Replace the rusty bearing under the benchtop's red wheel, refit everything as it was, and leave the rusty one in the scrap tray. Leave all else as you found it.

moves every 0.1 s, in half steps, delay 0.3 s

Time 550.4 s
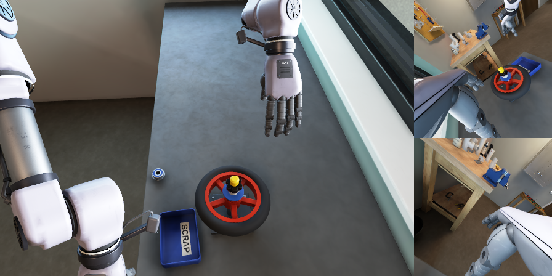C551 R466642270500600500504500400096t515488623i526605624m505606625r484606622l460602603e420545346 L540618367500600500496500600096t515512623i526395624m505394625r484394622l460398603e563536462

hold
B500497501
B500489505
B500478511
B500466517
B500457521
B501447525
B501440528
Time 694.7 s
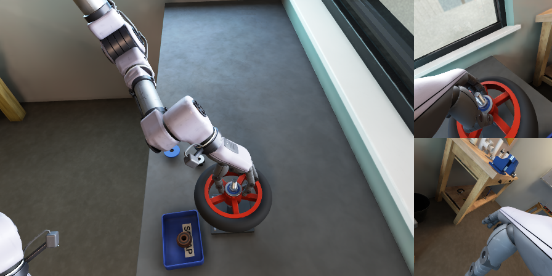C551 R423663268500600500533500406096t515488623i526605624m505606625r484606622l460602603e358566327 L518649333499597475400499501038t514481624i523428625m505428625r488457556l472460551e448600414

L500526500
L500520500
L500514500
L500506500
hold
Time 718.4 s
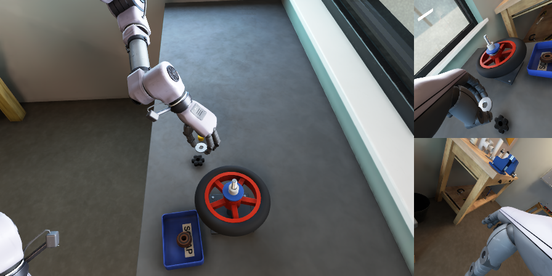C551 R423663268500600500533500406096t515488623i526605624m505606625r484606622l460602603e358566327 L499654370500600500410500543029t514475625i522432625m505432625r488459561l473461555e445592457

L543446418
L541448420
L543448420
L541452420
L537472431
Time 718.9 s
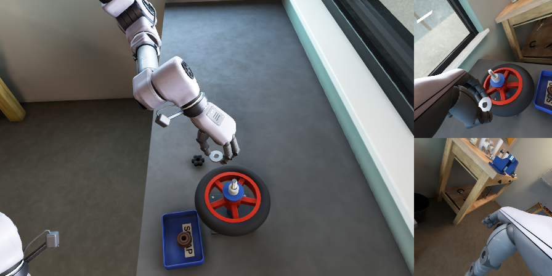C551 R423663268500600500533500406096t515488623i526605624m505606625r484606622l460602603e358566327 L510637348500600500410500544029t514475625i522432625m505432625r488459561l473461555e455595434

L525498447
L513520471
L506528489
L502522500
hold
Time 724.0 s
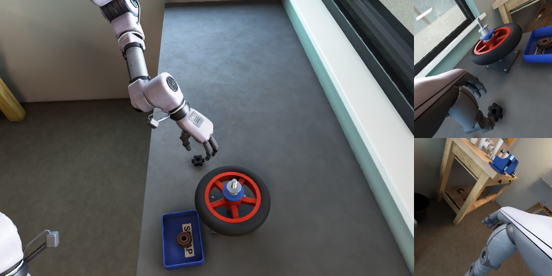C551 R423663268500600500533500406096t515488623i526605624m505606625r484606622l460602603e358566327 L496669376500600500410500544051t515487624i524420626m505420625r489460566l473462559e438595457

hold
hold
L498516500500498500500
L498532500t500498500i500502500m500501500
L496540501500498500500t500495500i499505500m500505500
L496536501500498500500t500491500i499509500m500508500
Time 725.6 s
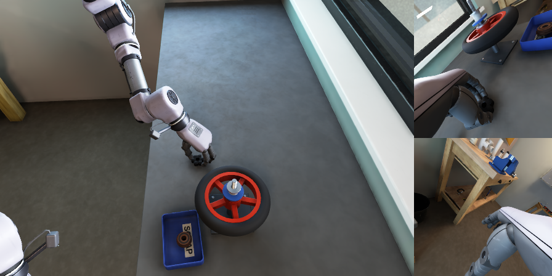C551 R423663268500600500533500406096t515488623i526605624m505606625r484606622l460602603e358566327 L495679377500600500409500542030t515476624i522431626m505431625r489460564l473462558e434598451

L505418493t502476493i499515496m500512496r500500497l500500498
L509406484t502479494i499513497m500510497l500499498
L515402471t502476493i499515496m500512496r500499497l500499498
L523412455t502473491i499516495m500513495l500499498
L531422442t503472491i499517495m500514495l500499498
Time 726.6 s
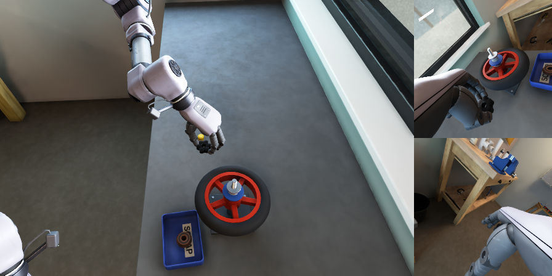C551 R423663268500600500533500406096t515488623i526605624m505606625r484606622l460602603e358566327 L503645362500600500409500542029t514476624i522431625m505431625r488458556l472461551e452593448

L543452418
L539460422
L537472431
L526492451
L514508473
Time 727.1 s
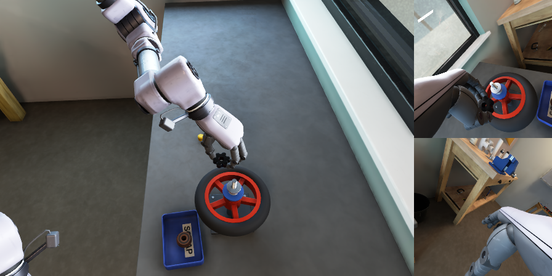C551 R423663268500600500533500406096t515488623i526605624m505606625r484606622l460602603e358566327 L514633342500600500409500542029t514476624i522431625m505431625r488457556l472460551e456596423

L505512491
hold
hold
hold
hold
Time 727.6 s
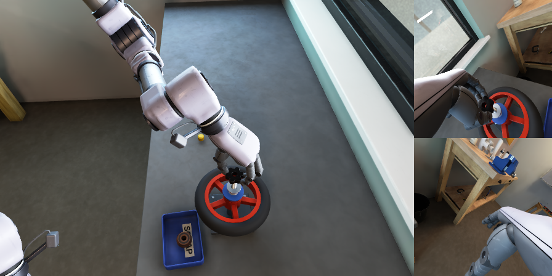C551 R423663268500600500533500406096t515488623i526605624m505606625r484606622l460602603e358566327 L518632333500600500409500542029t514476624i522431625m505431625r488457556l472460551e456596413

L502508500
L502512498
L502514498
L500512500
L500512500
L500514500
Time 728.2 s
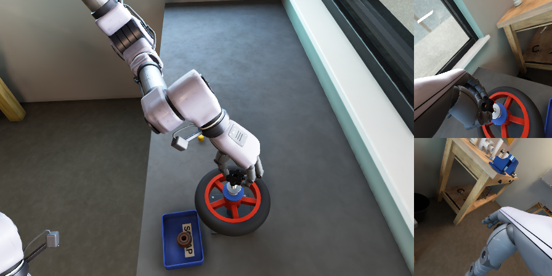C551 R423663268500600500533500406096t515488623i526605624m505606625r484606622l460602603e358566327 L519634332500600500409500542029t514476624i522431625m505431625r488457556l472460551e455597413

L500516500
L498516502
L498516502
L498516502500504500500
L500510500500526500500
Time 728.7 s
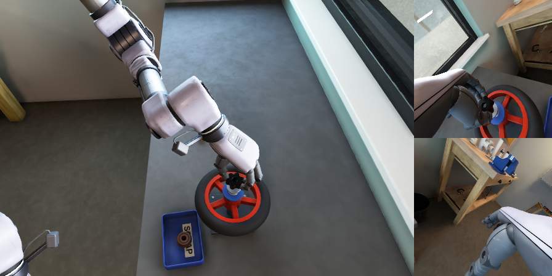C551 R423663268500600500533500406096t515488623i526605624m505606625r484606622l460602603e358566327 L519637332500600500409500542029t514476624i522431625m505431625r488457556l472460551e454597413

L498504502500554500500
L498504502500582500500
L498506502500598500500
L498504502500592500500
L498504502500576502500
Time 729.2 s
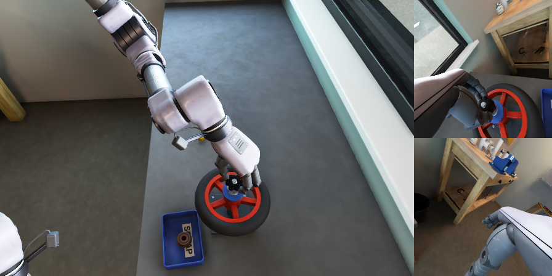C551 R423663268500600500533500406096t515488623i526605624m505606625r484606622l460602603e358566327 L519639332500600500428500570029t515476624i522431625m505432625r488457556l472460551e459595420

L500504502500544502500
hold
hold
hold
L500502498t502478494i499512497m500510497
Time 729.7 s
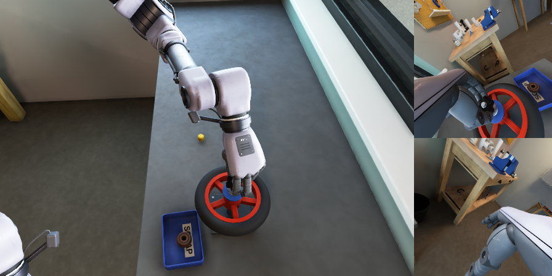C551 R423663268500600500533500406096t515488623i526605624m505606625r484606622l460602603e358566327 L518639332500600500474500596029t515476624i522431625m505432625r488457556l472460551e468587424

L503500493t500492498i500504499m500503499
L506500485t500501500i500499500m500499500
L510500478
L520500476500496500500i500498500m500498500
L530500477498490498500t499494499i500498500m500498500
L536500475498486498500t499491499i500496500m500496500
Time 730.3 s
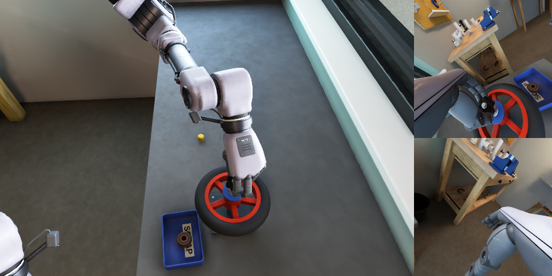C551 R423663269500600500533500406096t515488623i526605624m505606625r484606622l460602603e358566327 L519639332500600500474499596032t516480625i522432625m505433625r488457556l472460551e468588422

L535500468498482498500t500490499i501493500m500493500r500501503l500501502
L525498459498480500500t503493499i501491500m500491500r500501505l500502505
L507498458498480500500t504498500i501490500m500489500r500501505l501502506
L490500465500480498500t504505500i501490500m500489500r500501505l500501505
L478500475500480498500t503507500r500501505l500500504
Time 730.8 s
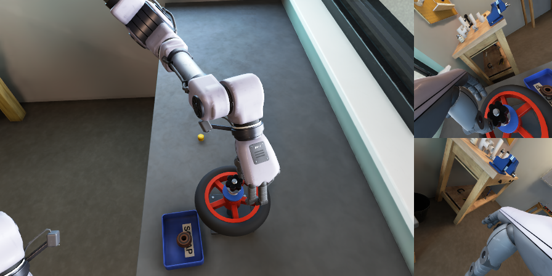C551 R424663269500600500533500406096t515488623i526605624m505606625r484606622l460602603e358566327 L527639326500600500463500593046t512486624i523425625m505426625r488458557l472461552e467588410

L468502489500480500500t503508500r500501504
L467502508500480500500t502508500r500501503
L470504527500480500500
L482504540500480500500t500509500
L502504546502480500500t498509500
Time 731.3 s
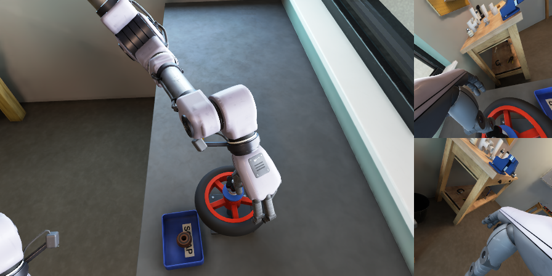C551 R423663268500600500533500406096t515488623i526605624m505606625r484606622l460602603e358566327 L523639319500600500448500585059t516488624i524414625m505413625r489459565l473462559e461592406

L520502545502480500500t496508500
L534500535500482500500t494505500
L544500521500482500500t494500500
L545500502500480500500t494497500
L540498485500480500500t496494500
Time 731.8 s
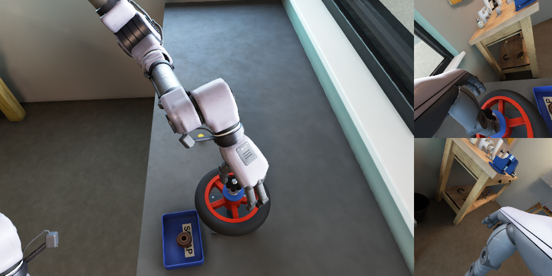C551 R423663268500600500533500406096t515488623i526605624m505606625r484606622l460602603e358566327 L522640328500600500434500575070t519499624i524414625m505413625r489460566l473462559e461593415

L525498469500482500500t498493500
L510498464500480498500t501491501
L490500465500480498500t504491501
L473500472500480500500t507494501
L462504490500480500500t508498500
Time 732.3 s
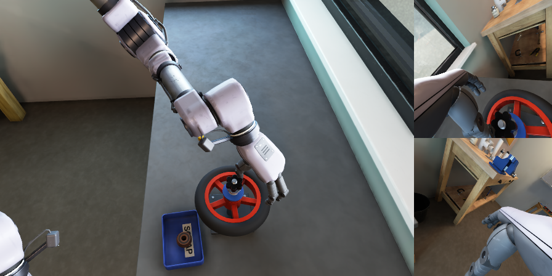C551 R424663269500600500533500406096t515488623i526605624m505606625r484606622l460602603e358566327 L532640327500600500422500563069t509498623i524414625m505413625r489460566l473462559e462592405

L459504507500478500500t507503500
L466506528500480500500t504506500
L477506541500480502500t501509500
L496504549502480502500t498510500
L513504553502480500500t494510500
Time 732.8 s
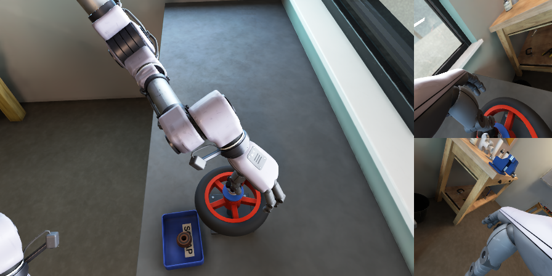C551 R423663268500600500533500406096t515488623i526605624m505606625r484606622l460602603e358566327 L526639323500600500413501550056t517484624i524414625m505413625r489460566l473462559e456594402

L531502541502482500500t493506500
L541500525502482500500t492499500
L543498503500482500500t493495500
L538498485500482498500t496492500
L526498471500480498500t499491501
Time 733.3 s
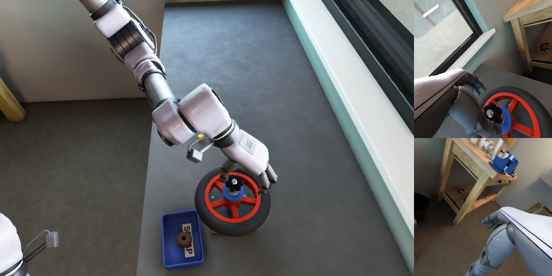C551 R423663269500600500533500406096t515488623i526605624m505606625r484606622l460602603e358566327 L526640333500600500406500533072t519501624i524414625m505413625r489460566l473462559e456596410

L508498462500480500500t503491501
L486500464500480500500t506494501
L471502473500480500500t507498500
L460504491500478500500t506503500
L457504509500480500500t504507500
